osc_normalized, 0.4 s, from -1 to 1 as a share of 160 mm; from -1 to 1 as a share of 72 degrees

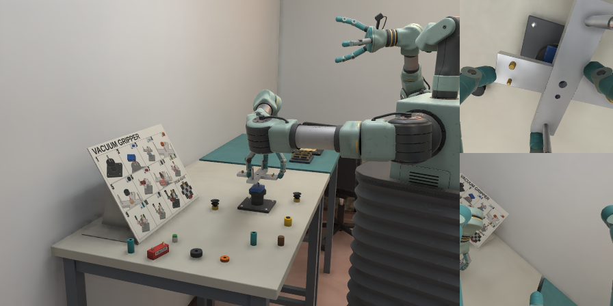R 424 -219 561, 82 57 -7, 58 -81 12, 142, tips 0 -82 147, 71 41 147, -71 41 147. L 552 40 120, 0 0 -100, 44 90 0, 104, tips 0 63 147, 47 -28 147, -55 -31 147. Base. Camera -241 1242 538, 60 -76 -24, -78 -62 1

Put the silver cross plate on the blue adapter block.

[0.000, 0.000, 0.000, 0.000, 0.000, 0.000, -1.00, 0.000, 0.000, 0.000, 0.000, 0.000, 0.000, 0.000, 0.000, 0.000, -0.003, 0.000, -0.033, 0.002, -0.005, 0.005, -0.26, 0.000, 0.000, 0.000, 0.000, 0.000, 0.000, 0.006, 0.002, -0.005, 0.000, 0.000, 0.000]
